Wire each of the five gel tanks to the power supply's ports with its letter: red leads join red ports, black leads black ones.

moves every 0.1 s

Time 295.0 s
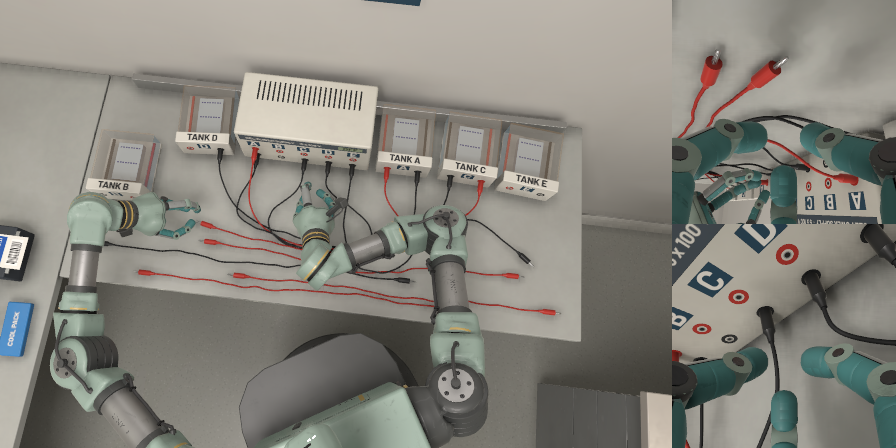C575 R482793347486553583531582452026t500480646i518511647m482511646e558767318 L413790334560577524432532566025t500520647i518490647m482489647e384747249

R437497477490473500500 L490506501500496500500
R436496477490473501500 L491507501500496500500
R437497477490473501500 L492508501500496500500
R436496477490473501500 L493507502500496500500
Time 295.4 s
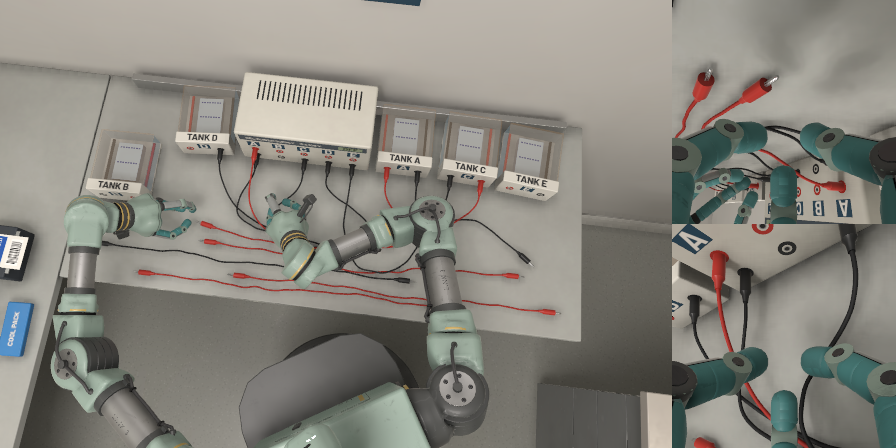C575 R462793340465562571544577454026t500480646i518511647m482511646e550761321 L410793335559577526430532563025t500520647i518490647m482489647e384748249

R437497478490474500500 L493507501500495500500
R437498478489474500500 L494507501
R436500479489474501500 L495507501500496500500
R438502480490474501500 L496506501
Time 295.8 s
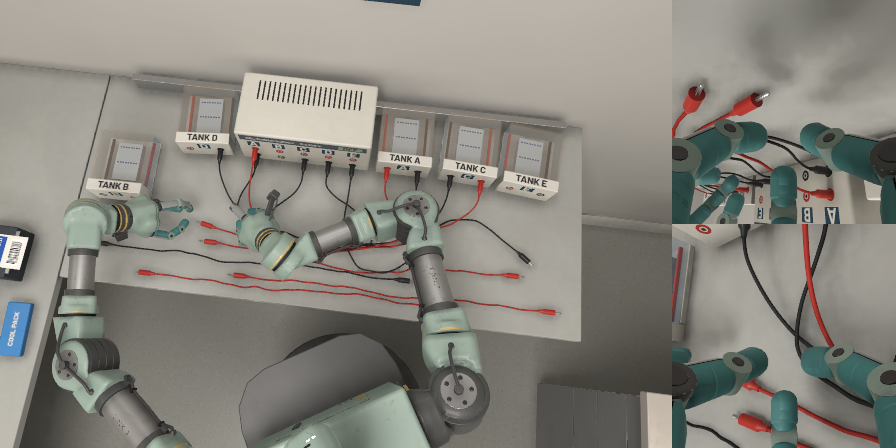C575 R442793333449569552556572459026t500480646i518511647m482511646e541756322 L408795335558577529427532560025t500520647i518490647m482489647e384750248

R444510484491475501500 L497506501
R453515488492478501500 L498505500
R469515493494484501500 L499503500
hold
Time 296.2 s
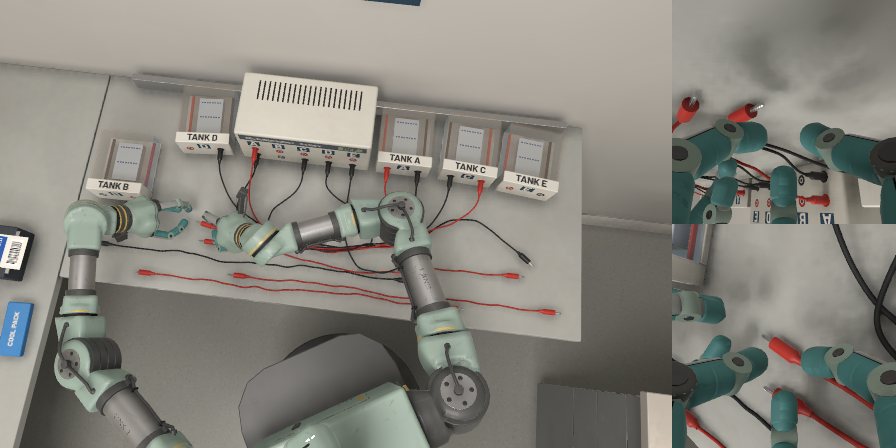C575 R428797329439572534564569466026t500480646i518511647m482511646e534755321 L407797336558576529427532560025t500520647i518490647m482489647e385751248

hold
hold
hold
hold
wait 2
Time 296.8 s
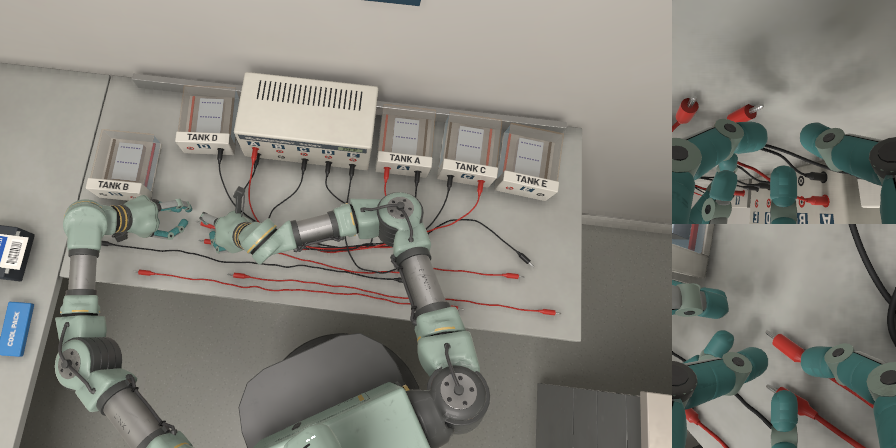C575 R427798329438572532564569467026t500480646i518511647m482511646e533755321 L407797336557576529427532560025t500520647i518490647m482489647e385751248

hold
hold
R502499499
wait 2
R498504501 L508504502
R494510503 L514510505
R491514504 L517513506
R491514505 L516512506
